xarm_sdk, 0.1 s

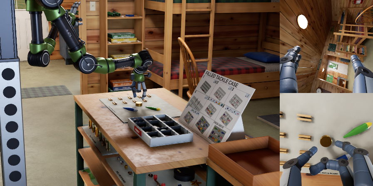R 581 -100 67, 1 -2 -100, 22 -97 2, 20, tips 0 -32 146, 12 30 147, -12 -22 98. L 410 587 478, 64 71 29, 19 22 -96, 126, tips 0 75 145, 12 -74 147, -12 -74 147. Base. Camera -249 -2288 718, 35 90 -26, 93 -36 1
right.set_servo_cartesian([581.0, -100.4, 66.7, 178.6, -0.4, 12.9])
right.set_gripper_position(133)
right.move_thumb(0.0, -32.4, 145.7)
right.move_index(11.5, 30.4, 147.1)
right.move_middle(-11.5, -21.7, 97.8)
left.set_servo_cartesian([409.7, 587.3, 477.8, -73.0, 0.1, -42.1])
left.set_gripper_position(850)
left.move_thumb(0.0, 75.2, 145.4)
left.move_index(11.5, -74.0, 146.6)
left.move_middle(-11.5, -74.0, 146.6)
base.move(0.0, 0.0, 0.0)

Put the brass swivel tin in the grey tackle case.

right.set_servo_cartesian([580.7, -100.4, 58.0, 178.6, -0.3, 12.9])
right.set_gripper_position(134)
right.move_thumb(0.0, -32.6, 145.7)
right.move_index(11.5, 30.9, 147.1)
right.move_middle(-11.5, -21.5, 98.1)
left.set_servo_cartesian([409.6, 587.2, 477.8, -73.0, 0.2, -42.1])
left.move_index(11.5, -74.1, 146.5)
left.move_middle(-11.5, -74.1, 146.5)
base.move(0.0, 0.1, 0.0)
